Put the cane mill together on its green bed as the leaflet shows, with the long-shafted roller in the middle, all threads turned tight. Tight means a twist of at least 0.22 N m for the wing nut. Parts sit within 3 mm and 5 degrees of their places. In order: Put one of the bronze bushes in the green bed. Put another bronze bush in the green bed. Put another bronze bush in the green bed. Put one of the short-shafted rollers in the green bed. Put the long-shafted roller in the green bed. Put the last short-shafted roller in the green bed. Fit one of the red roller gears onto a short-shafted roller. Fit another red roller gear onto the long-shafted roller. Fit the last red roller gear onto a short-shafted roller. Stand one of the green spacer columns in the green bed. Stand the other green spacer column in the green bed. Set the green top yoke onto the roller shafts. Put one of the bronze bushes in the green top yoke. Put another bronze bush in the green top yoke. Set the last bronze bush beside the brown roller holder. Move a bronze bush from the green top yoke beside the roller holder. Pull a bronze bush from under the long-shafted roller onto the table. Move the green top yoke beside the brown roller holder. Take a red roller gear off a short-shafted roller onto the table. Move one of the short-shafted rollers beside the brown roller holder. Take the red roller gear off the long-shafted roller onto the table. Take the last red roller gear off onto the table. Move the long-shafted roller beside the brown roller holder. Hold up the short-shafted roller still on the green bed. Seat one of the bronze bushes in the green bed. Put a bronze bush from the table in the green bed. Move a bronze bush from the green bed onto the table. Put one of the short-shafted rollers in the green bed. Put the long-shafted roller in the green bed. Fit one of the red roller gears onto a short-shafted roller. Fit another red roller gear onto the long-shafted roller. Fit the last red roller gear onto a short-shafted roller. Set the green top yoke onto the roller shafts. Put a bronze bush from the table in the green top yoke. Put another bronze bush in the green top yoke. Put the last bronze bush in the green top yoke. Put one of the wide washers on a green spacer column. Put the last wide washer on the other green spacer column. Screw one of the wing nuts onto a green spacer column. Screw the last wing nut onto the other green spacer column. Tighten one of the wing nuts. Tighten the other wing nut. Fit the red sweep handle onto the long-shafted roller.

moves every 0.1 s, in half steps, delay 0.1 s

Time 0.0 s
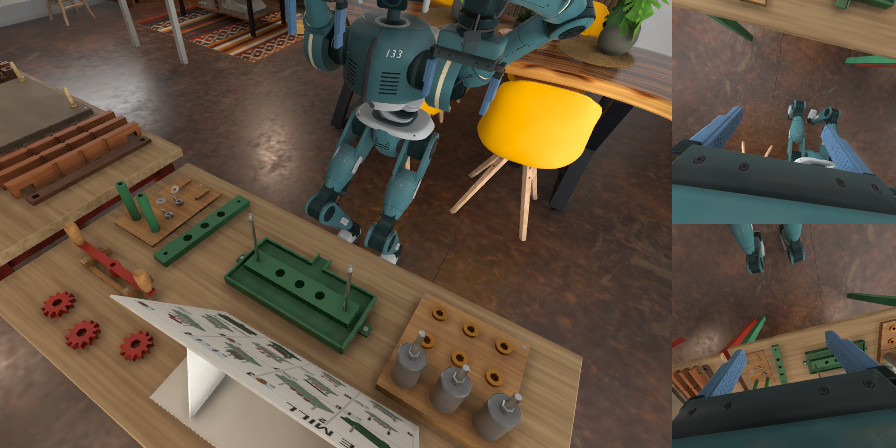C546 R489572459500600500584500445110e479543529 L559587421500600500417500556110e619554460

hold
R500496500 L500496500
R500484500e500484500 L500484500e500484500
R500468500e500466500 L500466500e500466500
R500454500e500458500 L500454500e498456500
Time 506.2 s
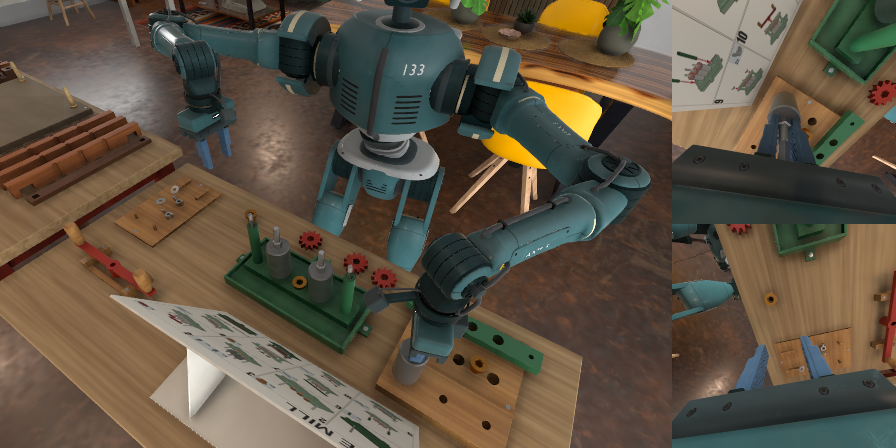C546 R436625418500600499447499415046e401582484 L533638316499600499524501597016e599583354

L474462499
L456454498
L442450500500502500500
L434448504
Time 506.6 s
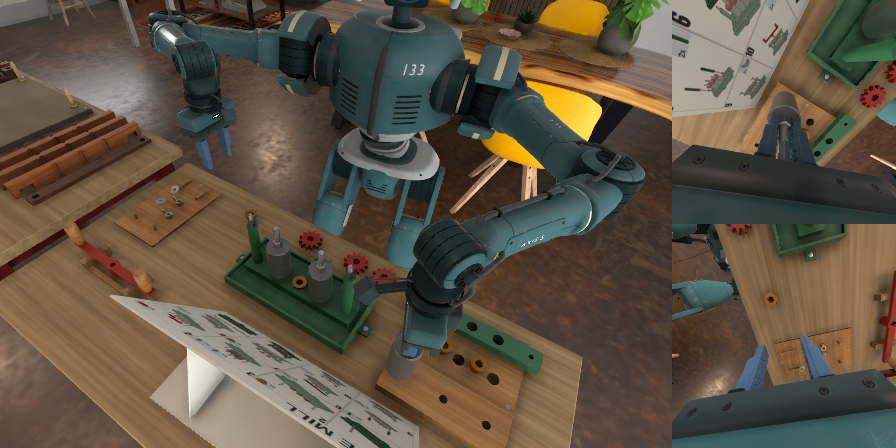C546 R436625418500600499447499415046e401582484 L528631315499600499524501597016e594581353

L436448508
L438448514498502502500e442472502
L441450518e448472506
L443450524500502500500e450474510
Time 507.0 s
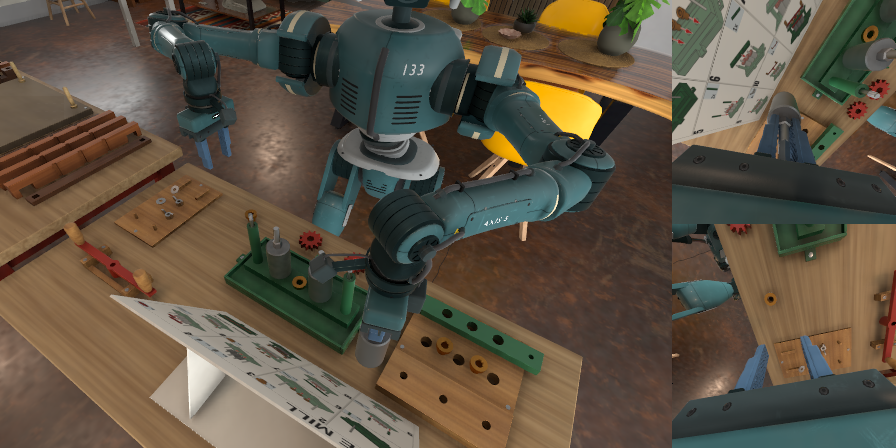C546 R436625418500600499447499415046e401582484 L512620317499600499525501597016e578575353

L445450528e450472512
L449454532
L453456534498502500500
L457458536
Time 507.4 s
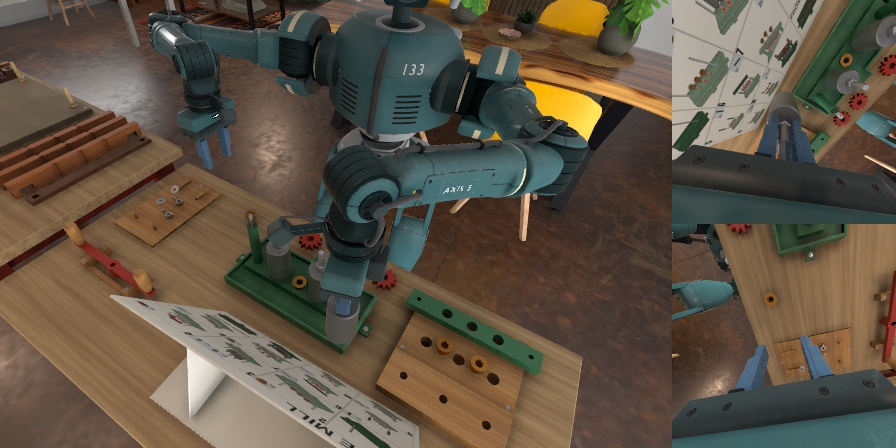C546 R436625418500600499447499415046e401582484 L502612322499600499526501597016e570571355

L459458539
L462462543
L466466545500502500500
L472472545
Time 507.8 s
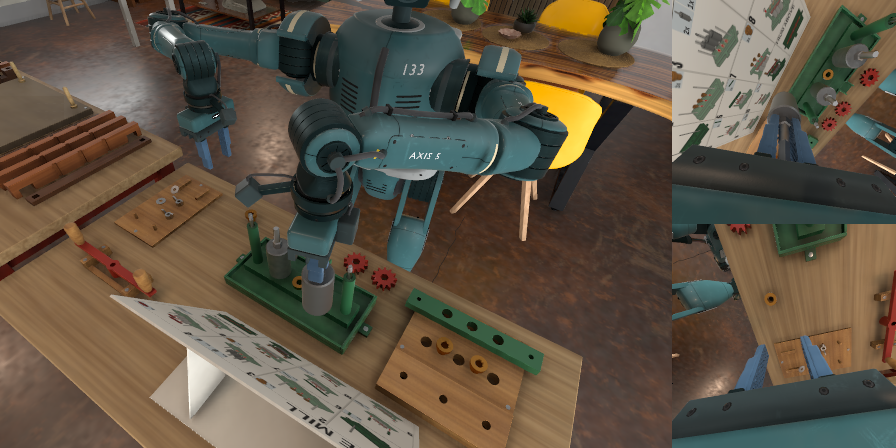C546 R436625418500600499447499415046e401582484 L493605330499600499527501596016e562567357

L476476547
L478484547e492488508
L482488547500502500500e492488506
L486494545e496494504
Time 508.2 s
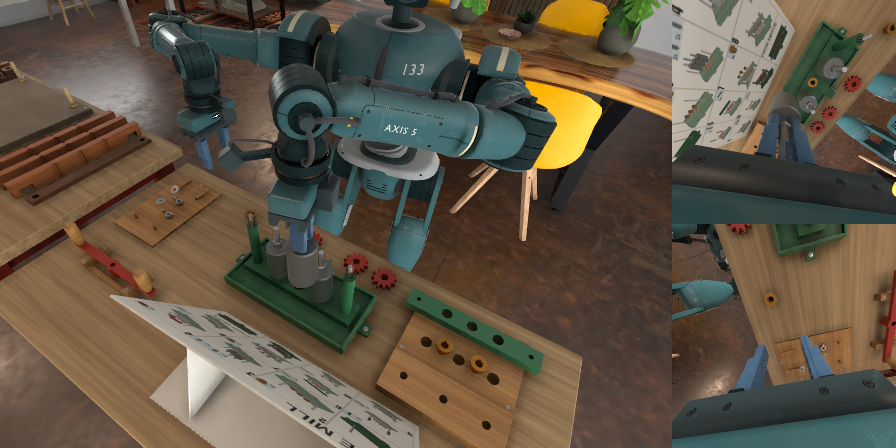C546 R436625418500600499447499415046e401582484 L487602340499600499528501596016e559565359

L488500544e498498502
L492506542e500502500
L493512540500502500500e502508498
L497520536e504512496
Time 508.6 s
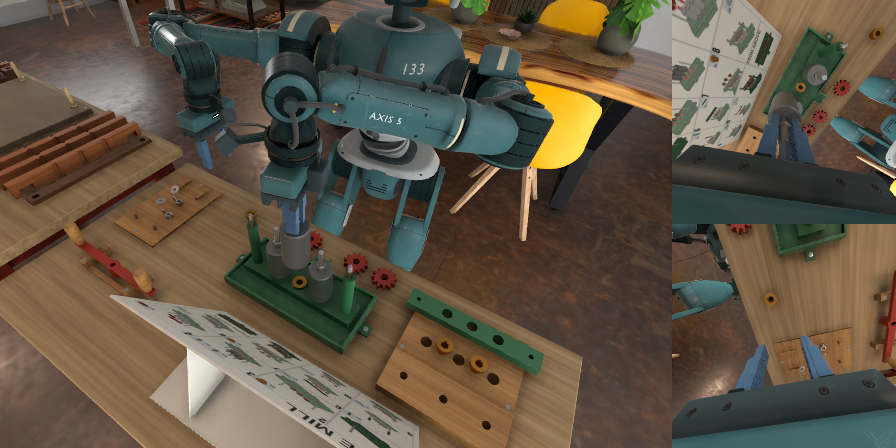C546 R436625418500600499447499415046e401582484 L484603350499600499529501596016e558565359

L497526534e504512496
L499530530e504512496
L501534526e504514496
L501542522e506516496
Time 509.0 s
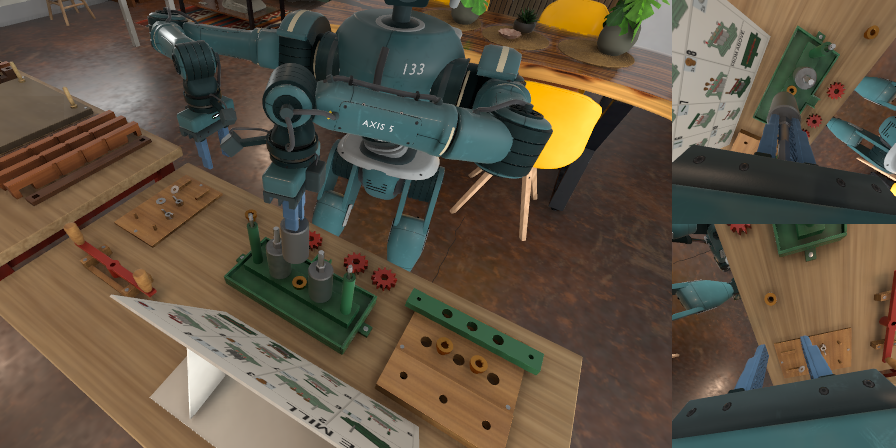C546 R436625418500600499447499415046e401582484 L484610357499600499529502596016e559568358

L501544518e506524494
L503548514e504524494
L502550510e506526494
L502542506e502522496
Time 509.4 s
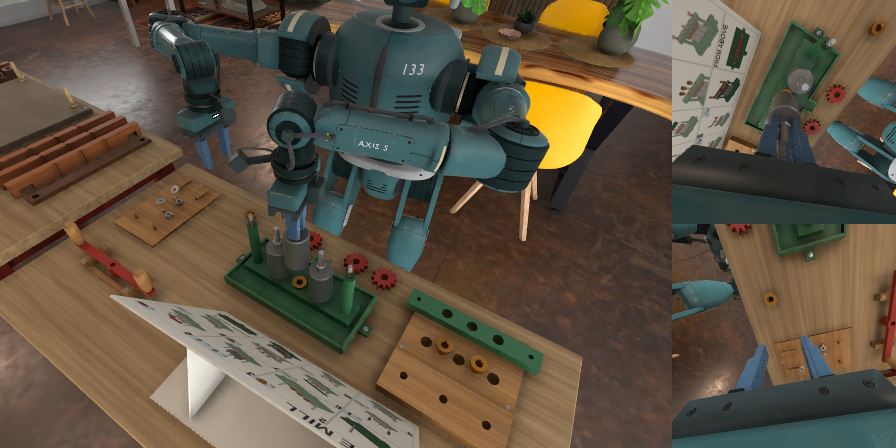C546 R436625418500600499447499415046e401582484 L484621361499600499529502596016e560573357

L500530504e500514498
L500518502e498506500
L500506502e498502500
hold
